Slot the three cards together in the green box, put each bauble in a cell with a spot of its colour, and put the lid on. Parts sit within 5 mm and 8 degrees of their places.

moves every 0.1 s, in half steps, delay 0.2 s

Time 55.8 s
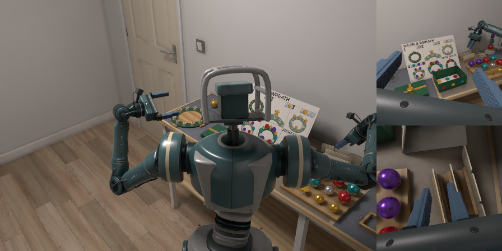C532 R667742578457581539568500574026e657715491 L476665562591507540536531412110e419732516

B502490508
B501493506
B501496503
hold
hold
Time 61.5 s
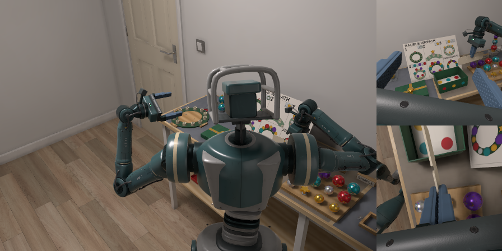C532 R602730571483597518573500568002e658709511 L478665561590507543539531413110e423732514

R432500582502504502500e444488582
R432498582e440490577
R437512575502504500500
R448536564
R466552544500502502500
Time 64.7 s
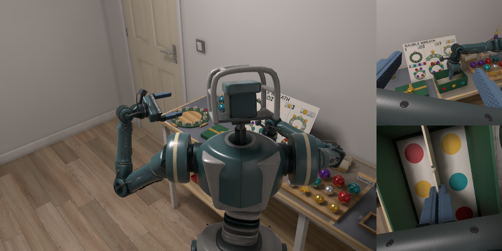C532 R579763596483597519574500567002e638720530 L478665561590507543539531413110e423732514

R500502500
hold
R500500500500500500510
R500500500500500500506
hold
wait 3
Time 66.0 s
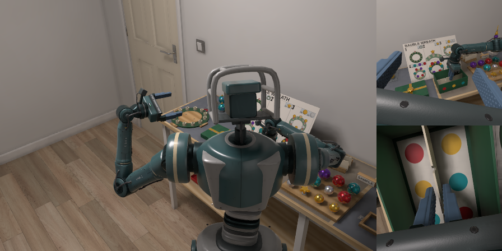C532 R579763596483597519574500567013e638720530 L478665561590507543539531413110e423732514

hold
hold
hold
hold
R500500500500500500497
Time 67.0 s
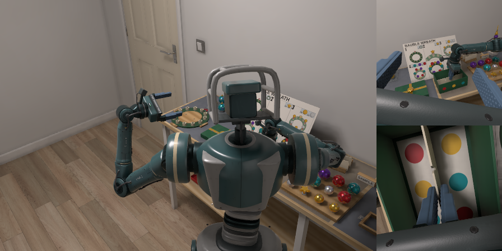C532 R579763596483597519574500567007e638720530 L478665561590507543539531413110e423732514

hold
hold
R500500500500500500506
hold
hold
hold
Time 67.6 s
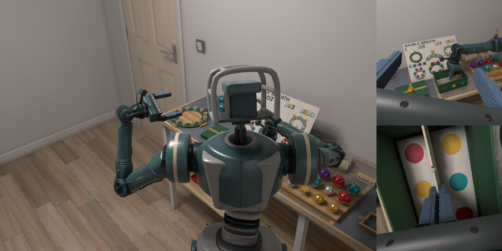C532 R579763596483597519574500567006e638720530 L478665561590507543539531413110e423732514

hold
hold
hold
hold
R500500500500500500507
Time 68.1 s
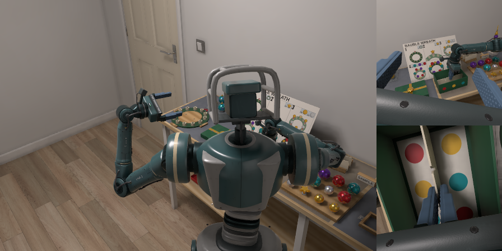C532 R579763596483597519574500567006e638720530 L478665561590507543539531413110e423732514

hold
hold
hold
hold
hold
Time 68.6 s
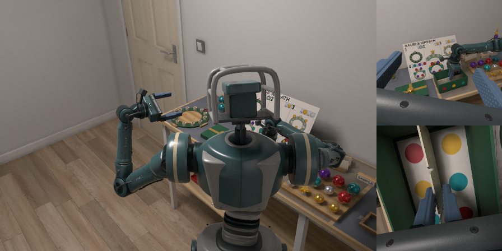C532 R579763596483597519574500567013e638720530 L478665561590507543539531413110e423732514

R500500500500500500497
hold
hold
R500500500500500500497
hold
R500500500500500500497
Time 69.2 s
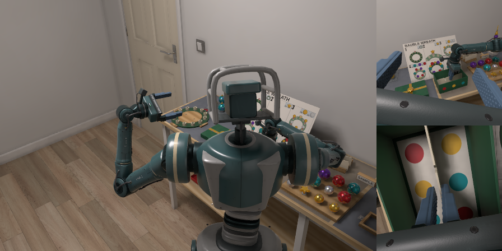C532 R579763596483597519574500567003e638720530 L478665561590507543539531413110e423732514

hold
hold
R500500500500500500510
R500500500500500500507
hold
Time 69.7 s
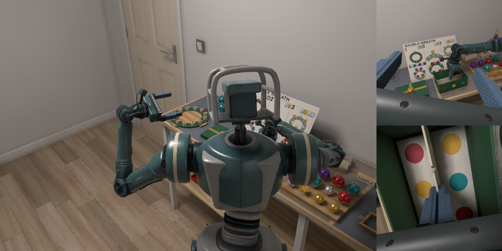C532 R579763596483597519574500567004e638720530 L478665561590507543539531413110e423732514

hold
hold
hold
hold
hold
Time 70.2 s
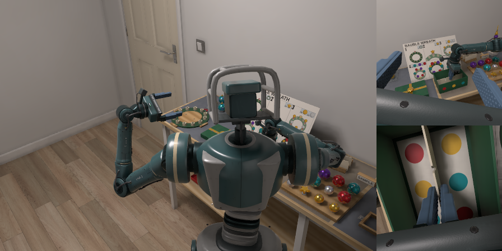C532 R579763596483597519574500567007e638720530 L478665561590507543539531413110e423732514

R500500500500500500506
hold
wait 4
R500500500500500500513
hold
hold
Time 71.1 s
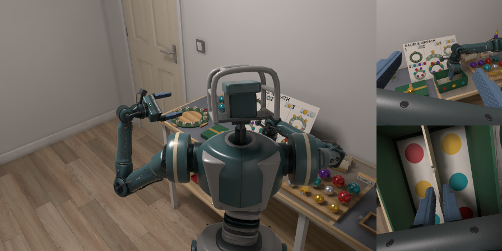C532 R579763596483597519574500567018e638720530 L478665561590507543539531413110e423732514

hold
R500494500
R500472500
R502444500
R504418500
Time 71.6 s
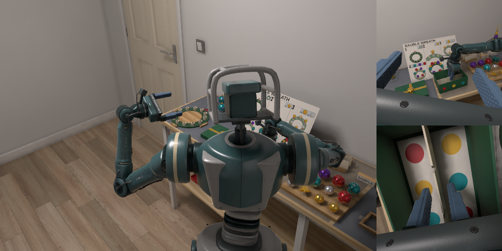C532 R579761596483597519574500567026e638719530 L478665561590507543539531413110e423732514

R514408495
R543426483500498502500
R571452470502496504500
R591480462502496504500
R596498460502496504500
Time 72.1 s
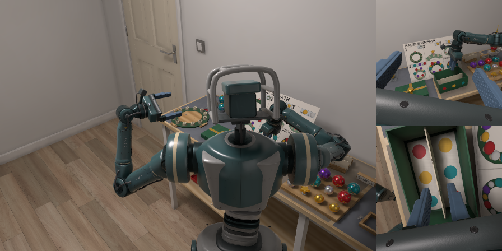C532 R587742592481596520573500568026e646711528 L478665561590507543539531413110e423732514

R597504464504496504500
R597504468504496504500
R600504473502496504500
R603504481503496506500
R605504489505496506500
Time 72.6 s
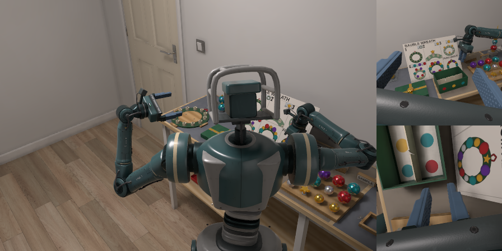C532 R613742583477595523571500571026e661705506 L478665561590507542539531413110e423732514

R604504497504496504500
R603504507504496504500
R604504515502496504500
R603504519502496504500
R601504524504496504500
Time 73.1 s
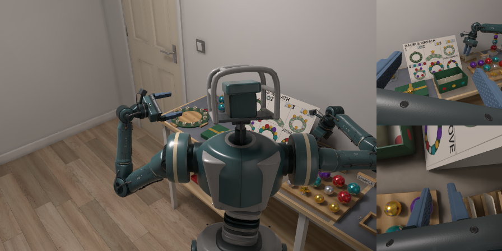C532 R641743583472593525568501573026e666699495 L478665561590507543539531413110e423732514

R597502526504496504500
R591502525504496502500
R571502521
R550502515502498500500
R525502507
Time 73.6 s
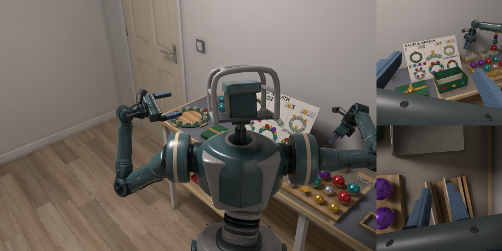C532 R666743588468591527566500575026e665701501 L479665561590507543539531413110e423732514

R506502503500500500500
R500500500
hold
R498504498
R493524493
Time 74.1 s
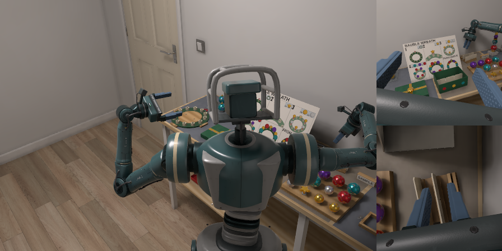C532 R669743589468591527565500576026e664701503 L478665561590507543539531413110e423732514

R491542489
R489552487
R489550489
R493546493
R498540498
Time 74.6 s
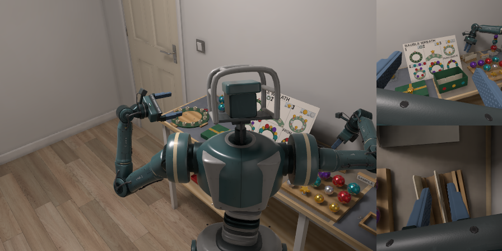C532 R666754586468591527565500576026e664703499 L478665561590507543539531413110e423732514

R500538500
R500532500
R500518500
hold
R500500500
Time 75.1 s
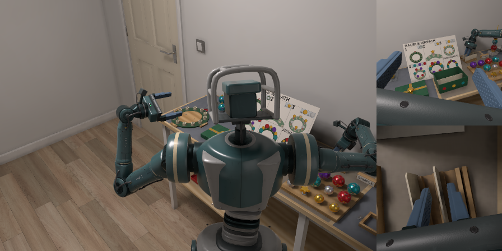C532 R666762586468591527565500576026e664706499 L479665561590507543539531413110e423732514

R500500500500500500495
hold
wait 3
R500500500500500500495
hold
R500500500500500500495
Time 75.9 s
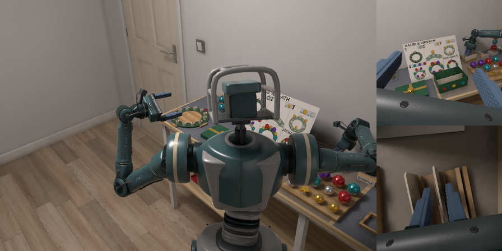C532 R666762586468591527565500576016e664706499 L478665561590507543539531413110e423732514

hold
R500500500500500500497
hold
R500500500500500500497
hold
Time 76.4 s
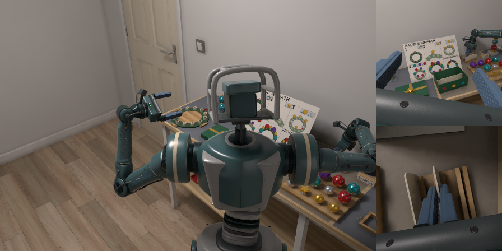C532 R666762586468591527565500576005e664706499 L478665561590507543539531413110e423732514

hold
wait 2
R500472500500500500505
R500444500
R500416500
R496406496500502500500
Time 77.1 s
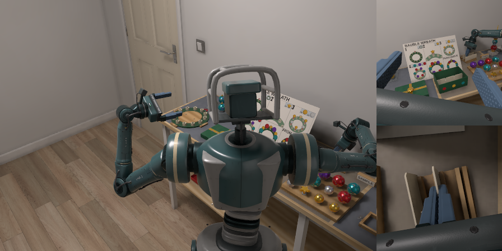C532 R666759586468591527565500576002e664704499 L479665561590507543539531413110e423732514

R479406490500512500500
R456418484500522500500
R437442478500530500500
R427464475500534502500
R423478472500536502500
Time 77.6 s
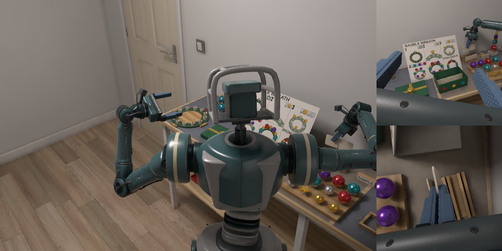C532 R660736584472591531574499568002e668696492 L479665561590507543539531413110e423732514

R423478472500536502500
R423478472500538502500
R425478476500538502500
R425480480498538502500
R428482485498538500500
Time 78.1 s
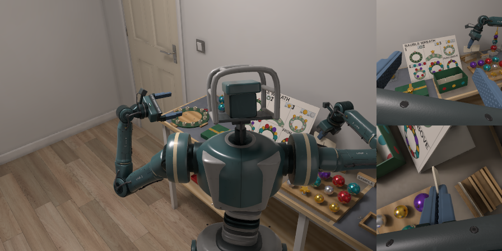C532 R640729577484591539592499540002e669690484 L478665561590507543539531413110e423732514

R429486493500538500500
R430488501500536500500
R432492507500536500500
R433494515500538500500
R436496521500538502500
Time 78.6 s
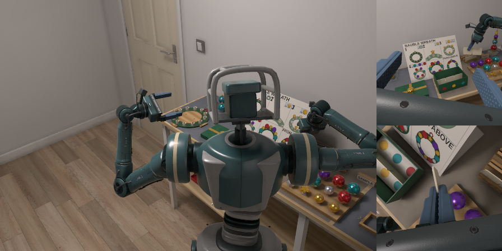C532 R620725575497591542600500507002e666698498 L478665561590507543539531413110e423732514

R436498527500538500500
R437502535500538500500e446510594
R438504543500538500500e445488590
R443506548500536500500e444478582
R443510552500536500500e444470576
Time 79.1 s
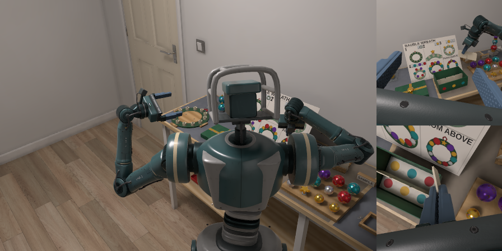C532 R603725583512591540596500473002e653703524 L479665561590507543539531413110e423732514

R442512556502536502500e435466573
R442512558502538500500e433464567
R444512556500538500500e428464562
R445514554500536502500e427464554
R451532547502530502500e432470543
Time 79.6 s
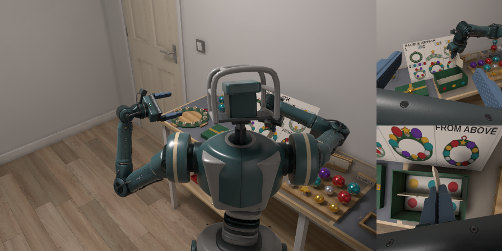C532 R588728597525591534581499442002e635695543 L479665561590507543539531413110e423732514

R462552538502524500500e445488530
R478558522500514500500
R493548509
R500528500
hold
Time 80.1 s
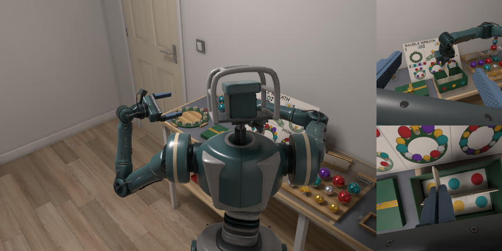C532 R579738607532591528567499425002e623693550 L478665561590507543539531413110e423732514

hold
hold
R500510500
R500518500
R498524500
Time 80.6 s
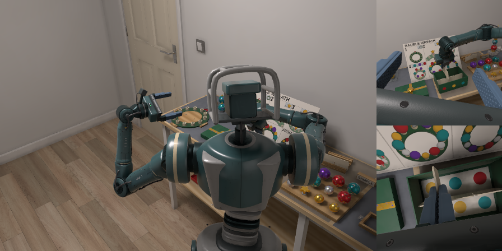C532 R579741607532591528567500426002e623694550 L478665561590507543539531413110e423732514

R498524500
R500526498
R500528500
R500532500
R500536500
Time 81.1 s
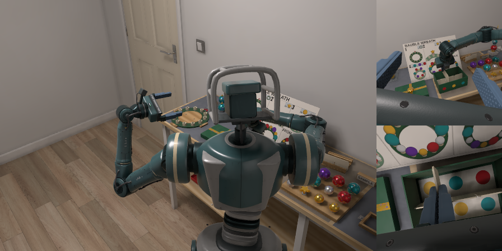C532 R579748607532591528567499426002e623698549 L478665561590507543539531413110e423732514

R500544500
R500548500
R500544500
R500536500
R500526500
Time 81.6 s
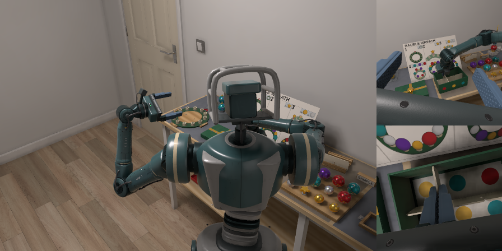C532 R579759607532591528567499426002e622703548 L478665561590507543539531413110e423732514

R500520500
R500510500
hold
hold
R500504498498500500524
hold
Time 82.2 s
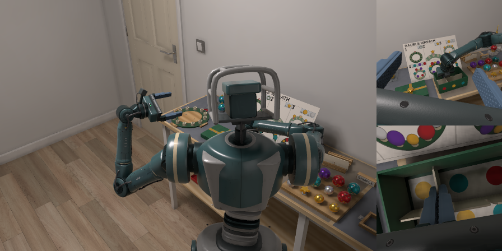C532 R579763607532591528567500426002e622705548 L478665561590507543539531413110e423732514

R500502500500500500500
hold
hold
hold
R500484500
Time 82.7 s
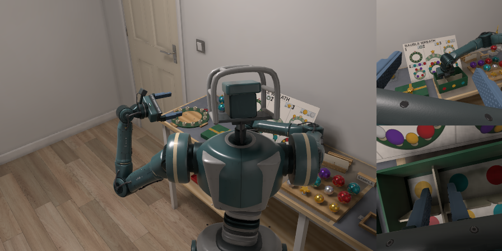C532 R578764607532591528567499426026e621705548 L478665561590507543539531413110e423732514

R500456500
R502426500
R506404497500502500500
R523406490500512500500
R550422479500524500500e537458490
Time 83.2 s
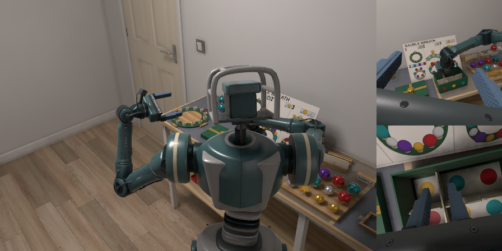C532 R579750607532591528567500425026e623699549 L478665561590507543539531413110e423732514

R573450470500532500500e552456480
R583476465500536500500e556466474
R587494463498540500500e557472468
R587500463498540502500e551476469
R585498463500540502500e554472462
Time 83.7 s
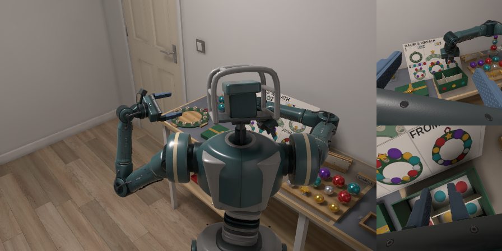C532 R597738599538591518543500410026e636689543 L478665561590507543539531413110e423732514

R585498463500538500500e550478461
R585498463500540500500
R585500463498540500500
R585498463498540500500
R583496463500538500500
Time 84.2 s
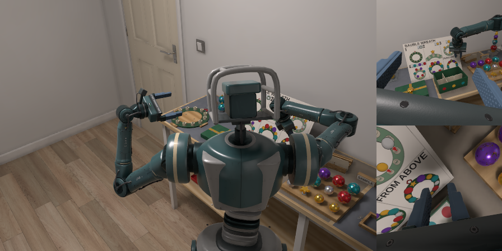C532 R619737589541591503508500400026e649685532 L478665561590507543539531413110e423732514

R583496463500538500500
R583498463500540500500
R583498463500540500500
R583498463500538500500
R583498463500538500500
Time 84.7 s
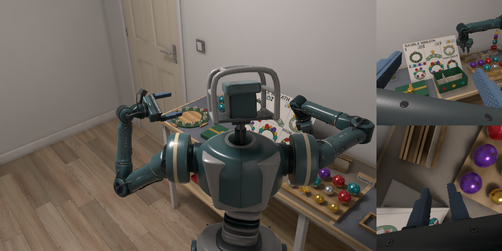C532 R642737578539591489472500404026e658685520 L478665561590507543539531413110e423732514

R583498463500540500500
R581502465500538500500
R577510466500536502500
R560524474500528502500
R533538485500516500500e505500489
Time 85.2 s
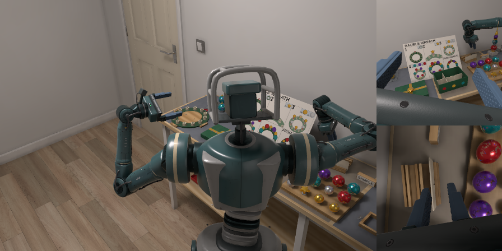C532 R663737569532592476440500420026e664686509 L478665561590507543539531413110e423732514

R512536495500506498500e500502500
hold
R500504500
hold
hold
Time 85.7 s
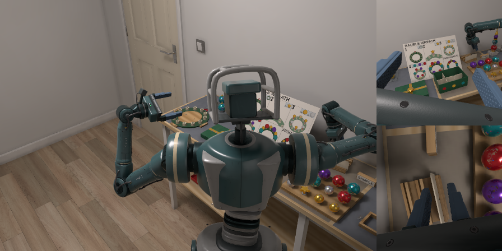C532 R668743566530592474434500425026e665686507 L478665561590507543539531413110e423732514

R505522508
R511542513
R511554513
R509552511
R505548508
R502542504
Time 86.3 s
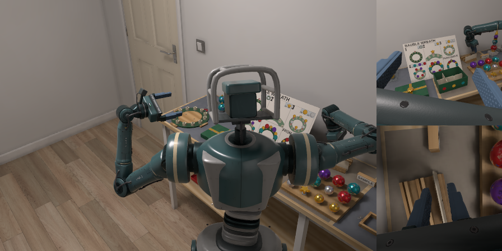C532 R670752569530592474434500425026e663689510 L479665561590507543539531413110e423732514

R502536502
R500532500
R498520500
hold
hold
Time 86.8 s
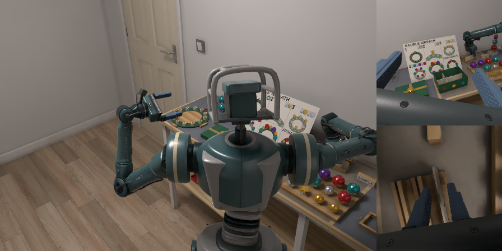C532 R670762569530592474435500424026e662692512 L478665561590507543539531413110e423732514

R500500500500500502495
hold
hold
R500498500500500500495
hold
R500500500500500500495
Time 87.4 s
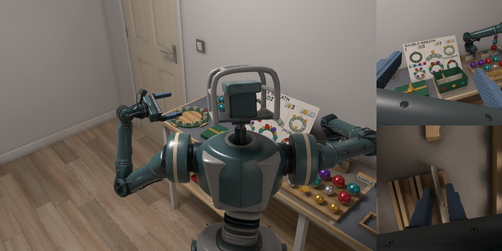C532 R670762569530592474435500424017e662692512 L478665561590507543539531413110e423732514

hold
R500500500500500500497
R500500500
R500500500500500500497
hold
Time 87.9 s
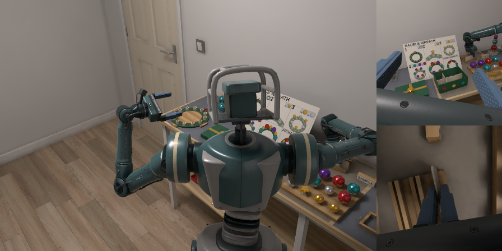C532 R670762569530592474435500424006e662692512 L478665561590507543539531413110e423732514

hold
hold
hold
R500472500
R500440500
R500410500
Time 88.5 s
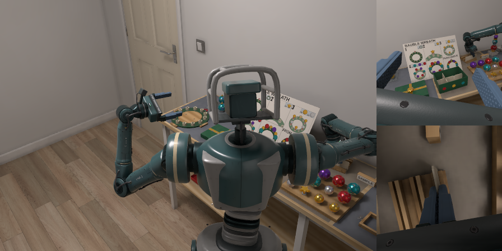C532 R670760569530592474434500424002e662692511 L479665561590507543539531413110e423732514

R498396500500498500500
R490390503500494498500
R479394506500488498500
R459410512500478500500e497470512
R442430518500470500500e490472519
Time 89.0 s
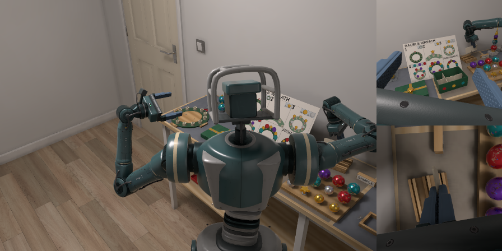C532 R668734570531592476438500421002e664684509 L478665561590507543539531413110e423732514

R430460521498464500500e488474523
R426484522498462500500e488478521
R426500524500460500500e486476524
R426506522500460500500e485482526
R424506524500462500500
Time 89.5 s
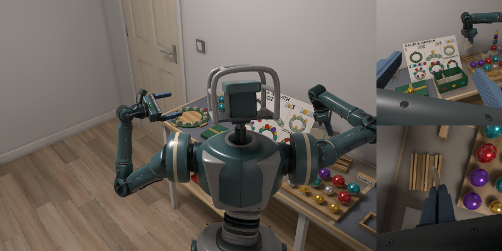C532 R650724576537592487466500406002e661678515 L478665561590507543539531413110e423732514

R424508524500462500500
R426508524500462500500
R426506522500460502500
R424506522500460502500
R424508522500462500500
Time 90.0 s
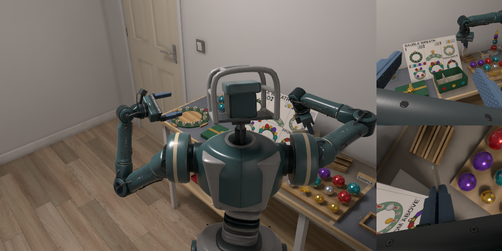C532 R630726582540592501502500400002e656676523 L478665561590507543539531413110e423732514

R424508524500462500500
R424506524500462500500
R424506522500460500500e466494536
R422508522500460500500e465492534
R422506522500462500500
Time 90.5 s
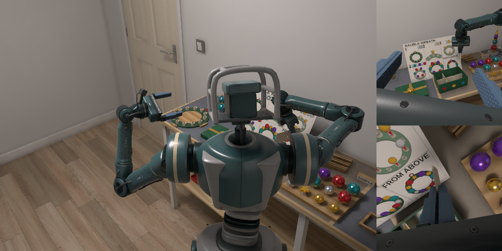C532 R610728589537592515537500407002e648676533 L479665561590507543539531413110e423732514

R424510522500462500500
R432528521500466502500
R443548516500472500500
R467556510500482500500
R488550503
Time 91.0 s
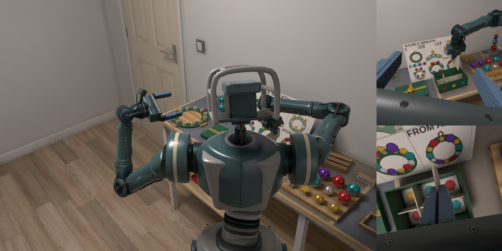C532 R591734594531592526565500424002e638678542 L478665561590507543539531413110e423732514

R500530500
hold
R500500500
hold
R500502500
R500510500
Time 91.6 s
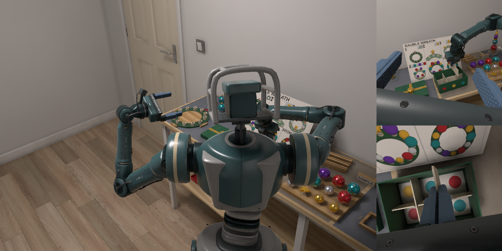C532 R589741595530592527567500426002e638682542 L478665561590507543539531413110e423732514

R500518500
R500522500
R500524498
R500526498
R500528500
